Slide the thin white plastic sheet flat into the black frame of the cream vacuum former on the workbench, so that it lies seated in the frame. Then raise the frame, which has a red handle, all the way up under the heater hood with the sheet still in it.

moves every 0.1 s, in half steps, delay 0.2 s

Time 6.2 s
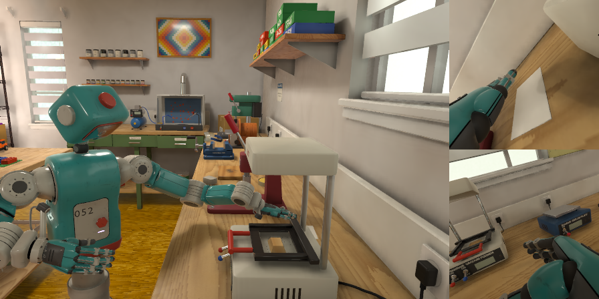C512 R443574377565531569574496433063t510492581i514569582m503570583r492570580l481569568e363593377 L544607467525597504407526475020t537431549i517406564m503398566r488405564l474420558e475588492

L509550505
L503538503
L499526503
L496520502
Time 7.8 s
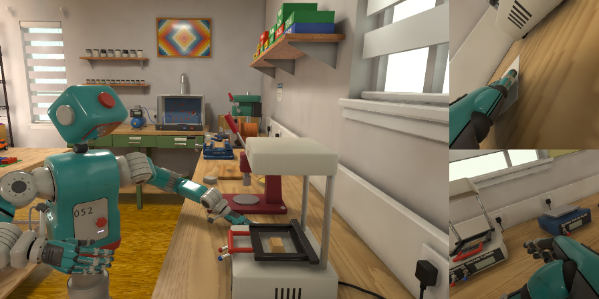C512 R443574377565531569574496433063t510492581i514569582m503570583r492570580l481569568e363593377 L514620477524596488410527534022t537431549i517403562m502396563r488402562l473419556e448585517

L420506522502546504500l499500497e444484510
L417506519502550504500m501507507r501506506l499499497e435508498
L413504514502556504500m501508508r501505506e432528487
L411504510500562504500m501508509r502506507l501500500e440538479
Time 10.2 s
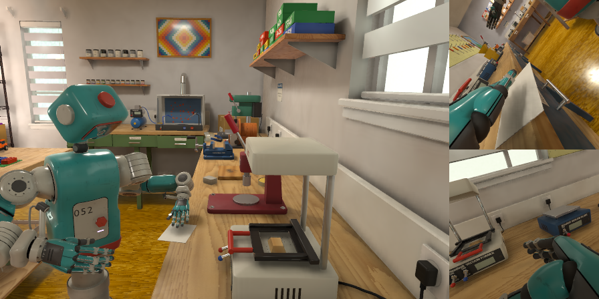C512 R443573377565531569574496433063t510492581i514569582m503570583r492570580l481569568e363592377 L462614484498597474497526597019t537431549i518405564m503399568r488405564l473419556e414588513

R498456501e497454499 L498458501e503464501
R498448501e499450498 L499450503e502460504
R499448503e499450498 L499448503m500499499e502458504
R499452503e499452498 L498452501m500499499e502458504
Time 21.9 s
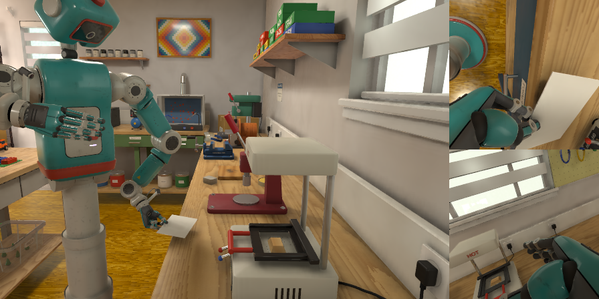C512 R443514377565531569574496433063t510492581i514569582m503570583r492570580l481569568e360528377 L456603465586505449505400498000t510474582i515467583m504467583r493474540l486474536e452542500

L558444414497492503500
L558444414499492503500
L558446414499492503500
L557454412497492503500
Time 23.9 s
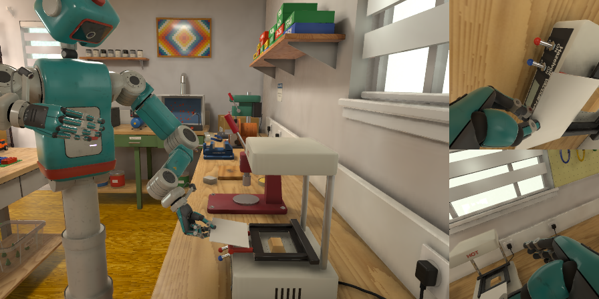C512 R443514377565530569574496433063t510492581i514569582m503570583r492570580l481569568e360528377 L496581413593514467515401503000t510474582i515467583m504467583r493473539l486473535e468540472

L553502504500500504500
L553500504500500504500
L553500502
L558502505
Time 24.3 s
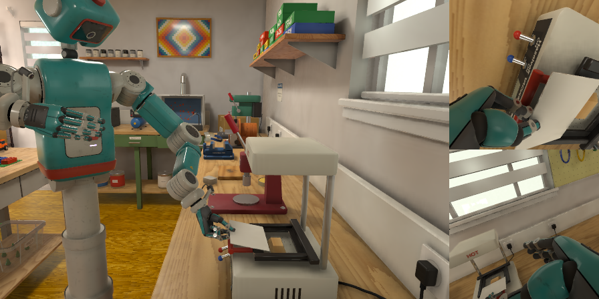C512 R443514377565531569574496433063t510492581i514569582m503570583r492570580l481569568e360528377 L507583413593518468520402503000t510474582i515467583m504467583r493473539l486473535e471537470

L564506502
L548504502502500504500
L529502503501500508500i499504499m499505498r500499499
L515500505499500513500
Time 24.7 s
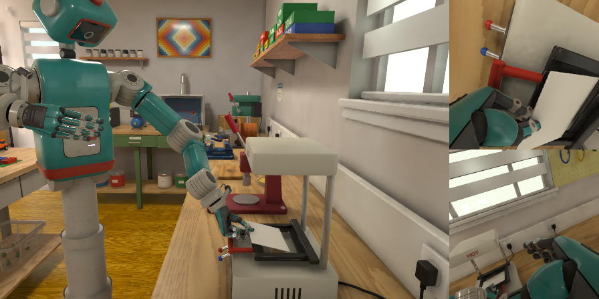C512 R443514377565530569574496433063t510492581i514569582m503570583r492570580l481569568e361528377 L519583413593520469522402503000t510475582i515467583m504467583r493473539l486473535e472535466

L507500506499500518500
L505500502499500518500t501493498i500503499m500503498
L503500501500500511500t500498499i500501499m500501499
L499500503500500504500t500501500i500499500m500499500
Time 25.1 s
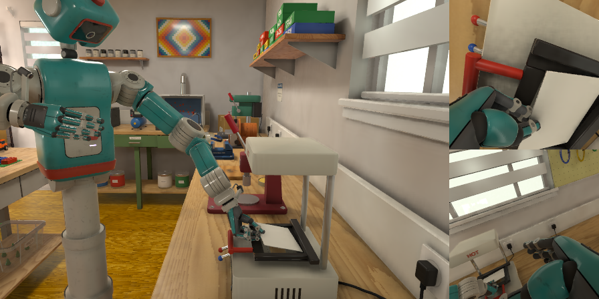C512 R443514377565531569574496433063t510492581i514569582m503570583r492570580l481569568e360528377 L523584413591528468531405503000t510475582i515467583m504467583r493472538l486473535e473532463

L500500504t500503500i499496500m500497500
hold
hold
hold
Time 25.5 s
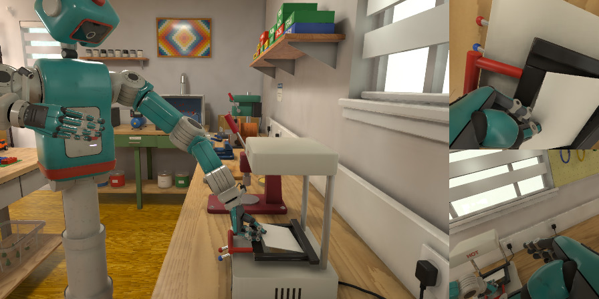C512 R443514377565531569574496433063t510492581i514569582m503570583r492570580l481569568e360528377 L524584413589533468536407504000t509477583i515468583m504467583r493472538l486473535e474532462

L497500503m500495501
hold
Lm500494501
Li500495500m500492501
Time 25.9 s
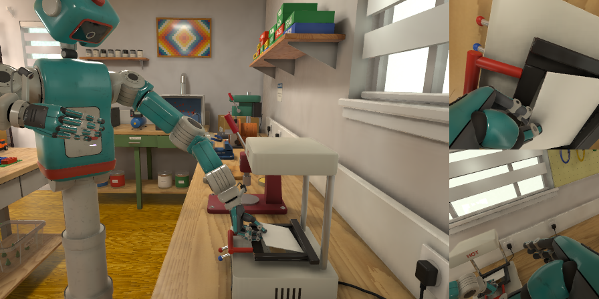C512 R443514377565530569574496433063t510492581i514569582m503570583r492570580l481569568e360528377 L524584413589533468536407504002t509478583i514466583m504467582r493472538l486473535e474532462

Li500495500m500491501
Li500496500m500491502
Li501497500m500490503
Li501497500m500489503
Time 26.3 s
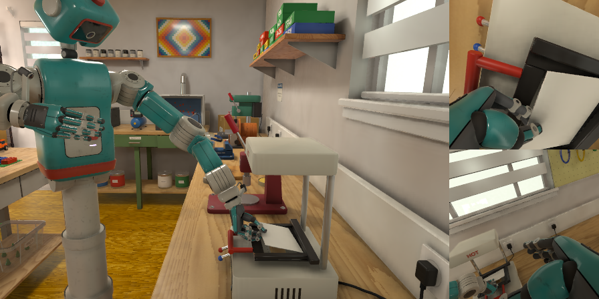C512 R443514377565531569574496433063t510492581i514569582m503570583r492570580l481569568e360528377 L524584413589533468536407504003t509478583i514465583m504466581r493472538l486473535e474532463

L497502503i501497500m500489503
Li500497500m500489503
L497502503i500497500m500488503
Li500497500
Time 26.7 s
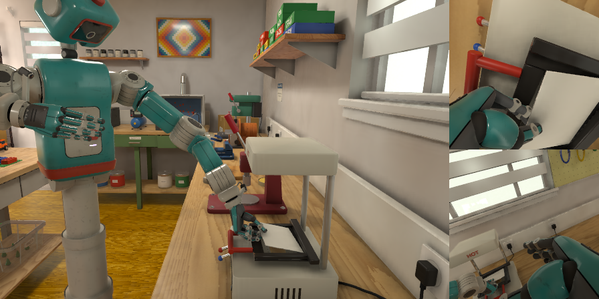C512 R443514377565531569574496433063t510492581i514569582m503570583r492570580l481569568e360528377 L524584413589533468536407504004t509478582i514465583m503465582r493472538l486473535e474531463

Li500497500m501488503
Li500497500
Li501497500m501488503
Li501497500
Li501497500
Li500497500
Li500497500
Li500497500m500488502
Li500497500
Li500497500
Li500497500
Li501497500
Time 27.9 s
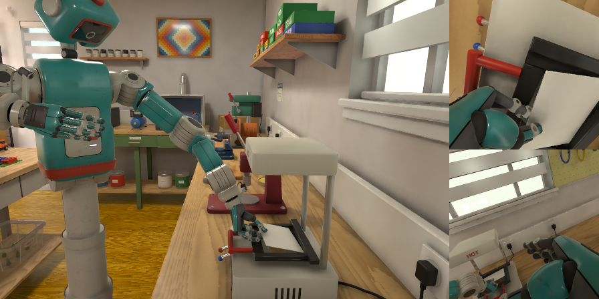C512 R443514377565531569574496433063t510492581i514569582m503570583r492570580l481569568e360528377 L524583413589533468536407504005t509478582i514465583m504462583r493472538l486473535e474531463

Li501497500
Li501497500
Li500497500
Li500497500
Li500497500m501488503
Li500497500
Li500497500
Li501497500m500488502
Li501497500
Li501497500m500489501
Li500497500
Li500497500
Li500497500
Li500497500
Li500497500
Li500497500
Li501497500
Li501497500
Li501497500m501488502
Li500497500
Li500497500
Li500497500
Li500497500
Li500497500
Li501497500m500487503
Li501497500
Li501497500
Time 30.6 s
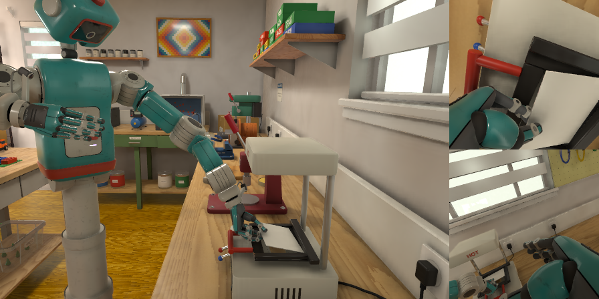C512 R443514377565531569574496433063t510492581i514569582m503570583r492570580l481569568e360528377 L524583413589533468536407504005t509478582i514465583m504462583r493472538l486473535e474531463

Li500497500
Li500497500
Lt500502500i500493500m500485501r500500501l500500501
Lt500501500i501494500m501485501l500500502
Li501494500m501484501r500502503
L495504504i501496499l500500502
Lm502483502r500501502
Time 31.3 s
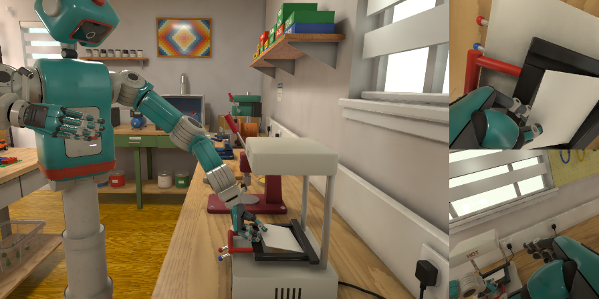C512 R443514377565531569574496433063t510492581i514569582m503570583r492570580l481569568e360528377 L524583413589533468536407504007t509479582i514463584m504462583r493472539l486473536e474531463

Lm502484501
Li501499499m502484501r500500501l500500501
Lm502483502r500500501
Lt500502500i500498500m502481502r500500501
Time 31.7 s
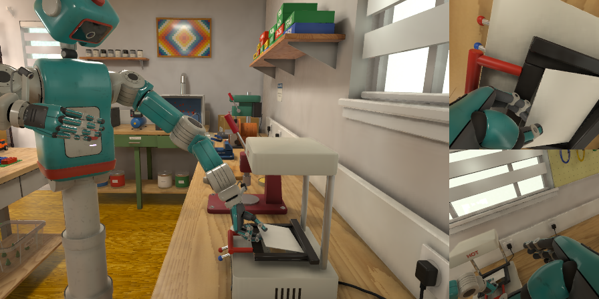C512 R443514377565530569574496433063t510492581i514569582m503570583r492570580l481569568e360528377 L524583413589533468537407504009t509479582i515459583m504461582r493474542l486473538e474531463

Li500498500m501480502r500500501l501501501
L498504505
Lm501480502l500500501
Lm501480501
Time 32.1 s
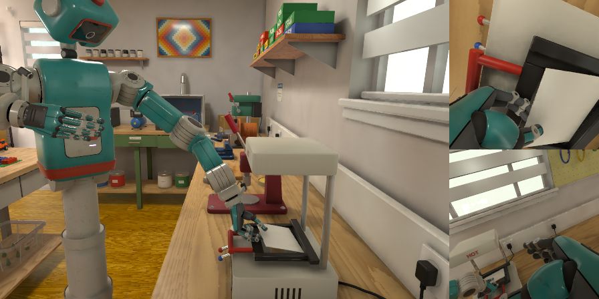C512 R443514377565530569574496433063t510492581i514569582m503570583r492570580l481569568e360528377 L524583413589533468537407504012t509481582i516458583m504460582r494474543l486474539e474531463

hold
L491508506t501501500i500499500m501480501
L478506505
L458504504503500501500t500504500i500496500m501477500l500501500
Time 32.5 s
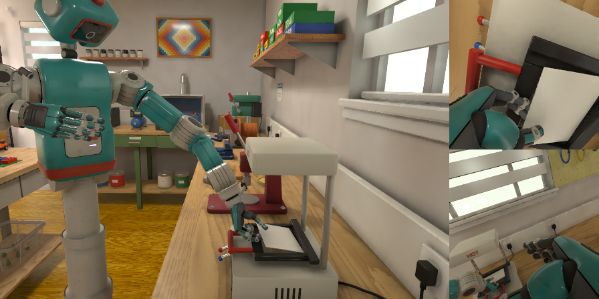C512 R443514377565530569574496433063t510492581i514569582m503570583r492570580l481569568e360528377 L524583413589533468537407504014t509481582i516457583m504458582r494474543l486474539e474531463

L439498503508494510500
L423490501515486520500t500505499i500495500m501479498
L416490500521482530500t500504500i500496500m500484498
L404496498523480536500t500505500i500495500m500477497
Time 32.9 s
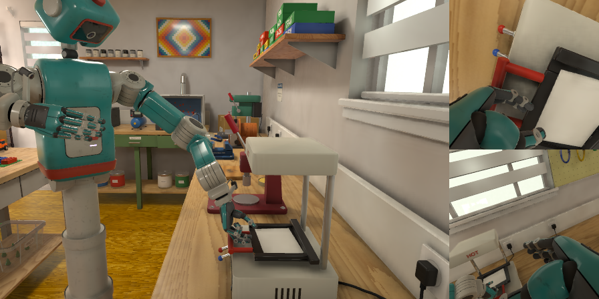C512 R444514377565531569574496433063t510492581i514569582m503570583r492570580l481569568e360528377 L517582413588539472541409502023t510485582i516454583m505450583r494474543l486475540e474532466

L428508499521482530500t500505500i500496500m500476497
L463518500514486524500i500497500m499492499
L490516502508492514500t500502500m499510502
Lm499515502
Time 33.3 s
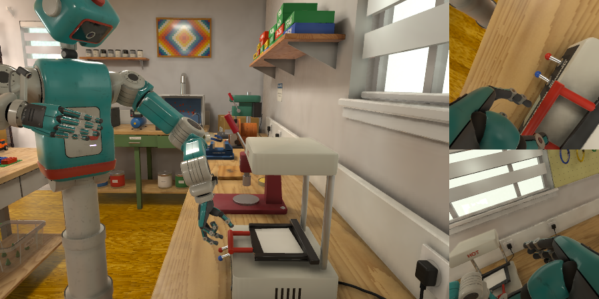C512 R442514377565530569574496432063t510492581i514569582m503570583r492570580l481569568e359528377 L501583413579561491561421496040t510490582i516448583m505432580r494474543l486475540e473532463

hold
R496498506 Lm500506500
hold
hold
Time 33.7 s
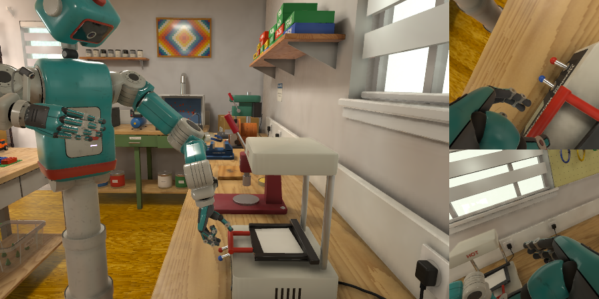C512 R443514377565531569574496433063t510492581i514569582m503570583r492570580l481569568e360528377 L501585413576564494564423495035t510491582i516448583m504445582r494474543l486475540e472533460

hold
L497498503
hold
hold
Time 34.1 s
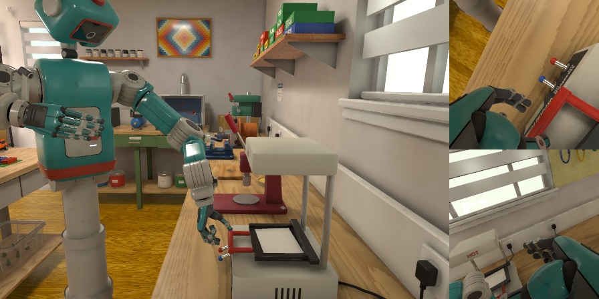C512 R443514377565531569574496433063t510492581i514569582m503570583r492570580l481569568e360528377 L501585413576564494564423495034t510491582i516448583m504447582r494474543l486475540e472533460

L499498503
hold
L501502502t501496500i500502500m500502500
L508508503t501486498i499507499m500506499r500499499l501499499
L514514503500498500500t500495500i500503500m500502500r500499500l501500500
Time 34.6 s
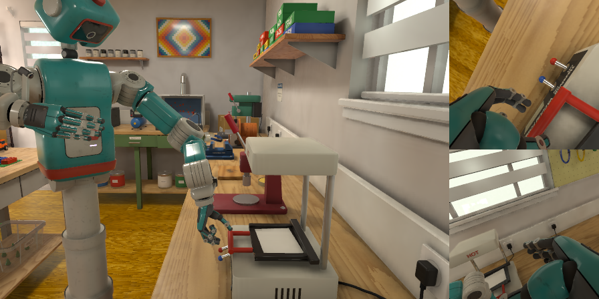C512 R443514377565531569574496433063t510492581i514569582m503570583r492570580l481569568e360528377 L501585413576564494564423495034t510491582i516448583m504447582r494474543l486475540e473533460

L516516502t501481495i499511498m500510498r500500499l500500499
L514514503t499500500i500500501m500500501r500500501l500500501
L512512502t501487496i500506499m500507499r500500499l500500499
L508508503t500507502i501498501m500499501r500500501l500500501
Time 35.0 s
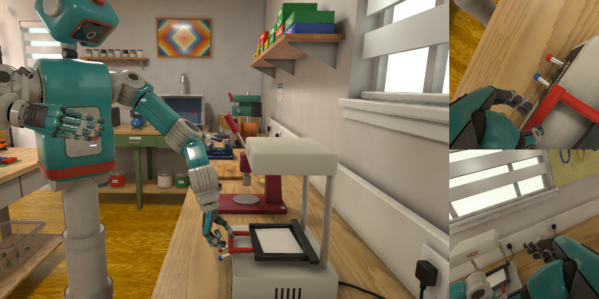C512 R443514377565531569574496433063t510492581i514569582m503570583r492570580l481569568e360528377 L504587413576564495564423496019t510481581i515453582m504452582r494473543l486474539e472533458

Lt500506501
Lt500508502
Lt500504500
Lt500495500i500505500m500505500
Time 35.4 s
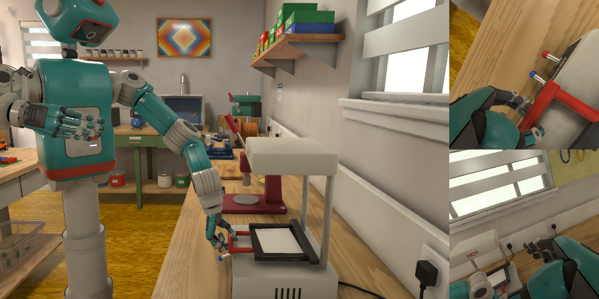C512 R443514377565531569574496433063t510492581i514569582m503570583r492570580l481569568e360528377 L506589413576564495564423496019t510483582i516455583m504454582r494473543l486474540e471533456

Lt500492500m500505500
Lt500494500i500506500m500505500
Lt500495500i500506500m500505500
Lt500494500i500506500m500505500
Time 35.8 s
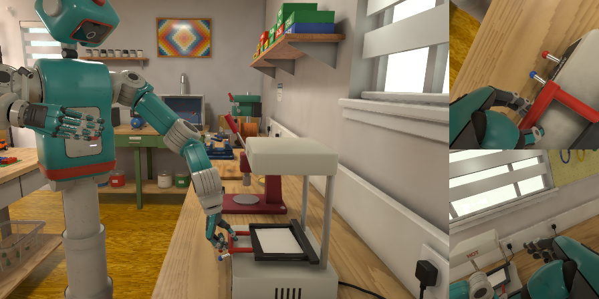C512 R443514377565531569574496433063t510492581i514569582m503570583r492570580l481569568e360528377 L506589413576564495564423496012t510480582i516459583m504458583r494473544l486474540e471533456

Lt500499500i500501500m500505500
Lt501491497i498506498m500504498l500500499
Lt503475488i496514494m499510494r500500498l500500498
Lt506464475i495521489m498517489l501500498
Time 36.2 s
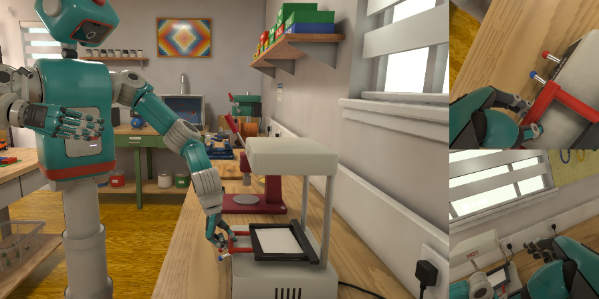C512 R443514377565531569574496433063t510492581i514569582m503570583r492570580l481569568e360528377 L506589413576564495564423496008t510479583i517461584m504461583r494473544l486474540e471533456

Lt507463471i496523486m498518487
L496488502i498523486m498519487r500500498l501500498
L492472501t506466474
L488452503t505468475r500500498
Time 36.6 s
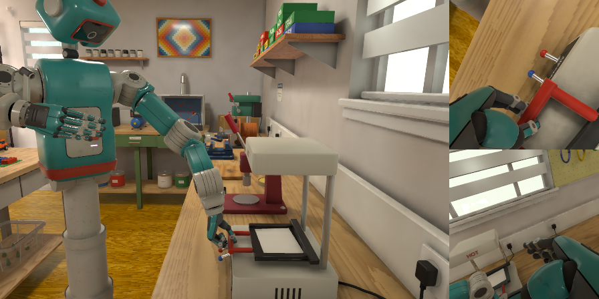C512 R444514377565531569574496433063t510492581i514569582m503570583r492570580l481569568e360528377 L507590413576564495564424496000t511474581i515463583m504464582r494473542l486474538e471533456

R491498504 L486438503t504469476i495521487m498516489r500500498l500500498
L488434503
L488432503
L488432503
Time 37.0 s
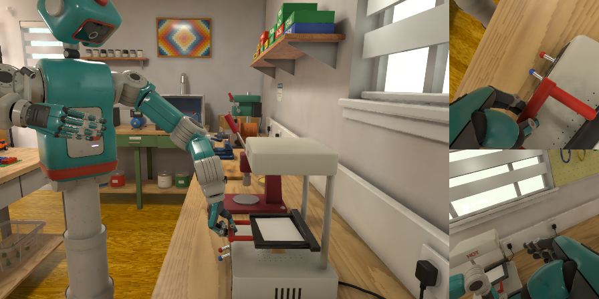C512 R444514377565531569574496433063t510492581i514569582m503570583r492570580l481569568e359528377 L507582413576564495564423496000t511473581i515464582m504465582r494474540l486474536e474531459

L488434503
L488442503m498516488r500499499l500499499
L488454503
L488464503
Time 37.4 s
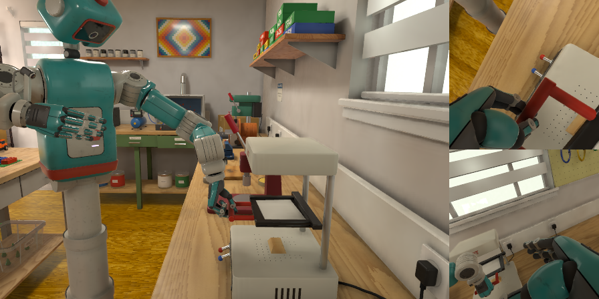C512 R444514377565531569574496433063t510492581i514569582m503570583r492570580l481569568e359528377 L507569413576564495564423496000t510473581i515464582m504465582r494474539l486474535e477527462

L487470501
L487478501
Lt506468474i495521488r499499499l500499500
hold
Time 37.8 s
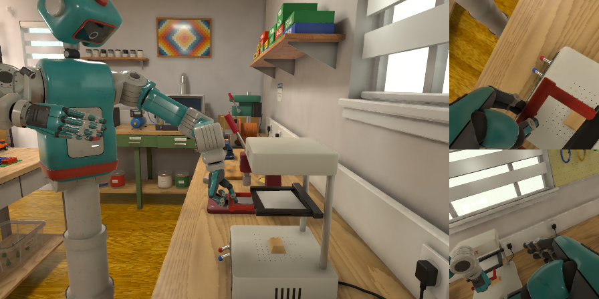C512 R444514377565531569574496433063t510492581i514569582m503570583r492570580l481569568e359528377 L507563413576564495564424496000t511472580i516462583m504464582r494473538l486473534e478524463

hold
L486488503t502482490i497513495m499510495
L486490503t499500500i500501500m500501500r501501500l500501500
L486492503t500502500i500499500m500498500
L488494503t500499499i501501499m499501499
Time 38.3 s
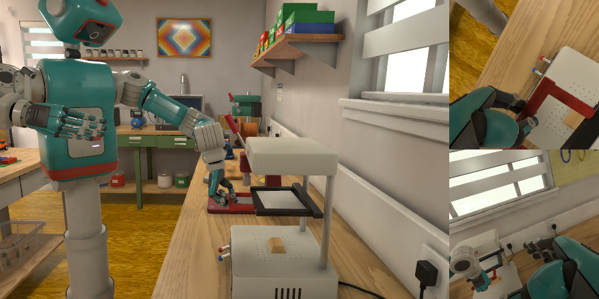C512 R444514377565531569574496433063t510492581i514569582m503570583r492570580l481569568e358528377 L507563413576564495564423496000t511472580i515461583m505463583r493472537l486472534e478524463

L492498501t500500499i500500499m499500498
L496502500t500500499i500498499m499500498
Lt500508500i500492499m500492498r500500502l500500502
L496498500i500495499m500493498r500501502
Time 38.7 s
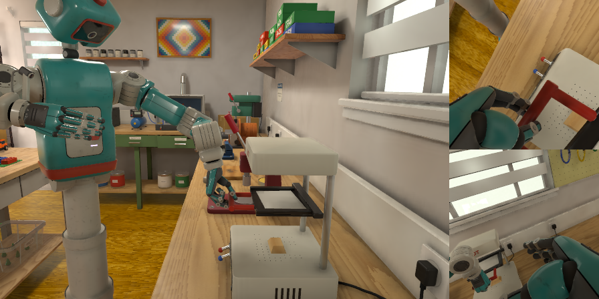C512 R443514377565531569574496433063t510492581i514569582m503570583r492570580l481569568e359528377 L506563414577564495564423496009t510477582i516458584m505459584r494473537l486473534e478524463

L486490502t500513500i500493500m500490499r499501505l500501504
L473482502t500507500m500495500
L457478505t500509500i500492500m500492501l501500503
L443480504m500495501r500500501
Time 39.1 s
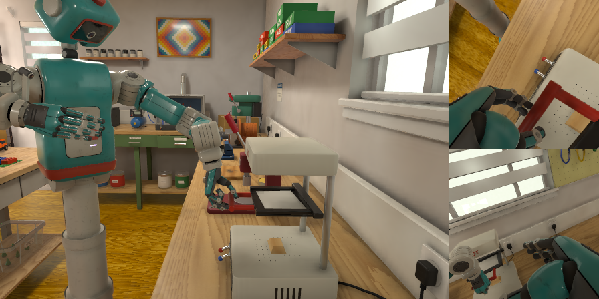C512 R443514377565531569574496433063t510492581i514569582m503570583r492570580l481569568e360528377 L505562413577564495564423496023t510485582i516452582m504451582r494474540l486474536e478524463

L443486504t500508501i500492500m500493501r500500501
L451490502m500495500e500498496
L470494501e500496496
Lt500501500
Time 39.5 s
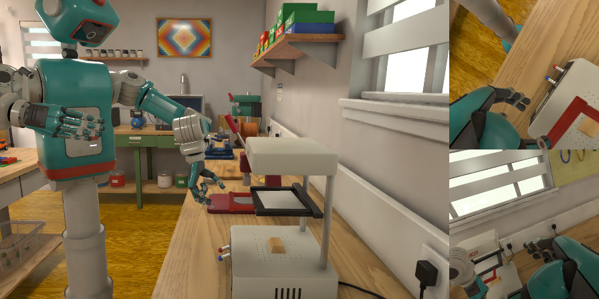C512 R443514377565531569574496433063t510492581i514569582m503570583r492570580l481569568e360528377 L494559413577564494564423496040t510494582i516444583m504444583r493474543l486474539e478525464

hold
hold
hold
hold
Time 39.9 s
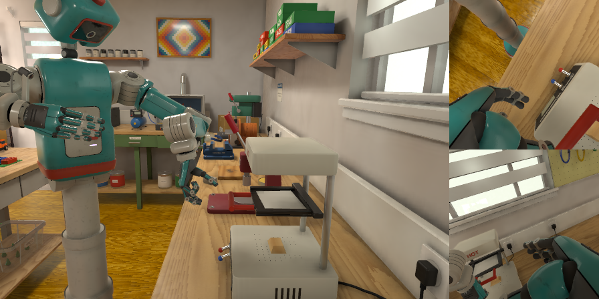C512 R443514377565530569574496433063t510492581i514569582m503570583r492570580l481569568e360528377 L491558413577564495564423496047t510498582i516440583m504440583r493474543l486474539e478525464

hold
hold
hold
hold
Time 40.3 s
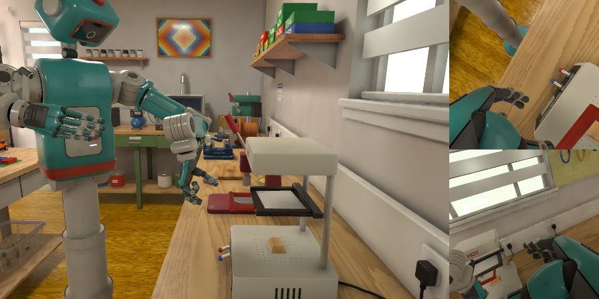C512 R443514377565531569574496433063t510492581i514569582m503570583r492570580l481569568e360528377 L491558413576564495564423496047t510498582i516440583m504440583r493474543l486474539e478525464

hold
hold
hold
hold
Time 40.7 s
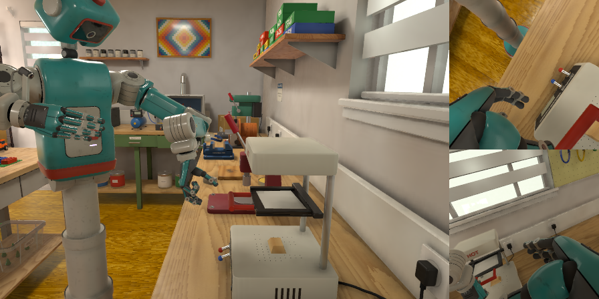C512 R443514377565531569574496433063t510492581i514569582m503570583r492570580l481569568e360528377 L491558413576564495564423496047t510498582i516440583m504440583r493474543l486474539e478525464

done
